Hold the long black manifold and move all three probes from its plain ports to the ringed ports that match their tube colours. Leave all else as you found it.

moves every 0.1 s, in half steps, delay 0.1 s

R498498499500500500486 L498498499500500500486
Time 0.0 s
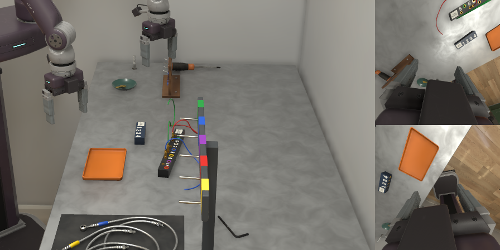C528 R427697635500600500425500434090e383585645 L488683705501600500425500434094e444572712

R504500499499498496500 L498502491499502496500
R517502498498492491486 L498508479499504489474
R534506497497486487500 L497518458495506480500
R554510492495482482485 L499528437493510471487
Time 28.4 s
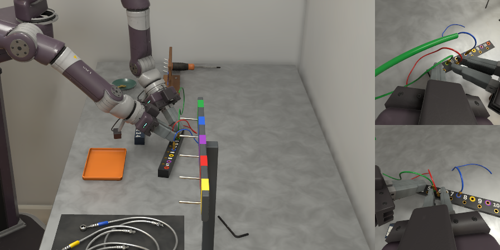C528 R500723658577561520525500403018e399649651 L505724668552569449429501430000e462617702

hold
R500500500501500498482
hold
hold
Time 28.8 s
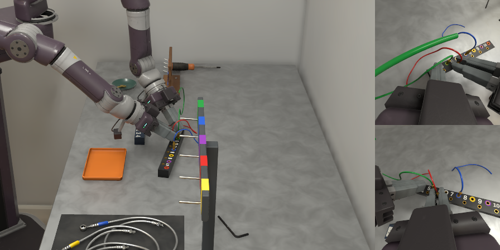C528 R500723658578560520525500403005e399649651 L505724668552569449429501430000e462617702

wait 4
R500496500
R500492500
R500486500
R500478500
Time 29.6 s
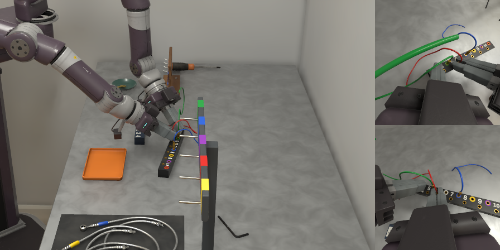C528 R500723658577560520525500403006e399648651 L506724668552569449429501430000e462617702

R502474499500498500500
R502478499
R500492500
hold
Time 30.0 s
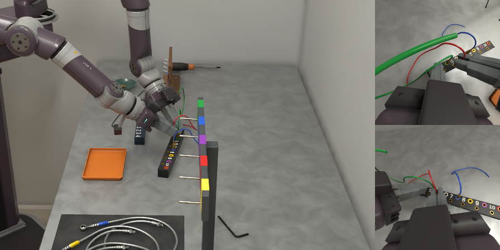C528 R500719658577560520525500403006e400644651 L505724668552569449429501430000e462617702

hold
hold
hold
hold
R499488498501506498500
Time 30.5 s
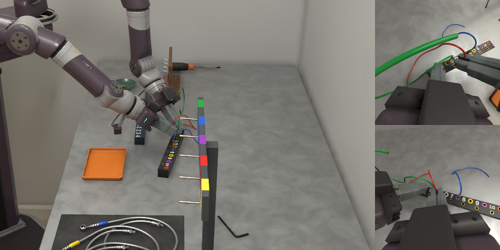C528 R500719658577560520525500403006e400644651 L505724668552569449429501430000e462617702

R497476497500514500500
R493460496500524500500
R489454493499532502500
R488464476499538502500e492450523
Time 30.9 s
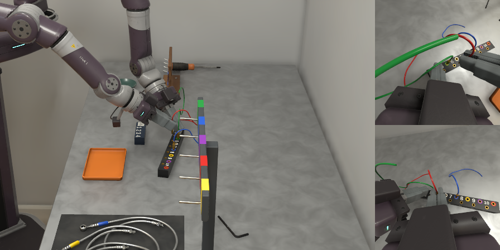C528 R499711657580559508510500401006e400632654 L506724668552569449429501430000e462617702

R491482458499538502500e496472514 Le501512496
R496496432499538502500
R498504410499538502500
R496504399499532502500
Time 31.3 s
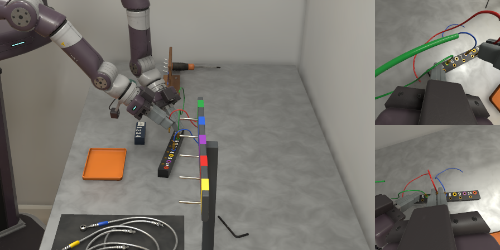C528 R498709642578561485481500402006e400629654 L505724668552569449429501430000e462617702

R495504397498524499500
R495504403
R498508410500506500500
R498516433
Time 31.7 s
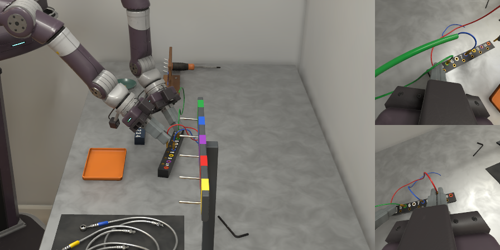C528 R497711623576561478473500404006e400632646 L505724668552569449429501430000e462617702

R498526460
R498534483
R500536494
R501530498
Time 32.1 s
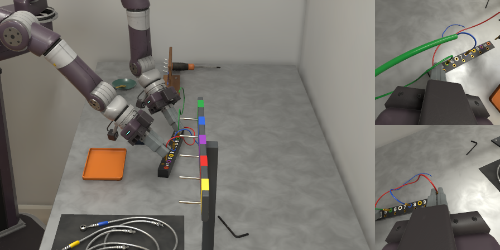C528 R496718619576561478472500404006e398640643 L505724668552569449429501430000e462617702

R502518501
R500510500
hold
R500500500
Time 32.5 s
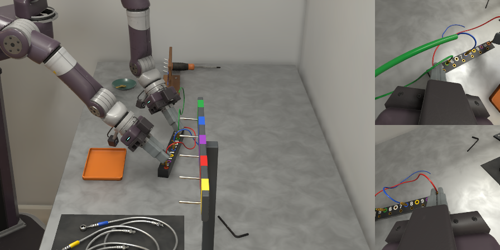C528 R496720619576561478472500404006e398643643 L505724668552569449429501430000e462617702

hold
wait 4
R502502499
hold
hold
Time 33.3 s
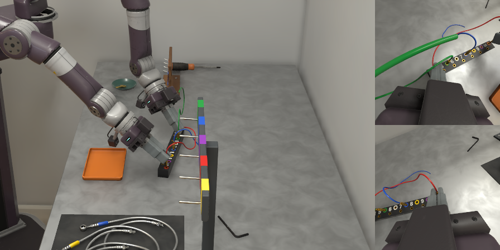C528 R497720619576561478472500404006e398644643 L505724668552569449429501430000e462617702

hold
R502502501499498502500
hold
R502506501
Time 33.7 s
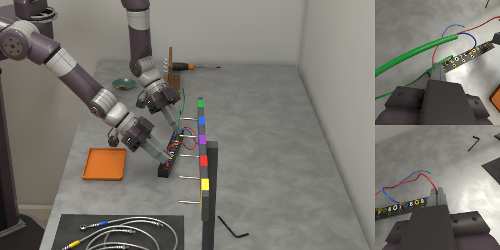C528 R497720619576561479473500404006e398644643 L505724668552569449429501430000e462617702

R500510500502500501500
R500514500
R500518500
R500522500499500502500
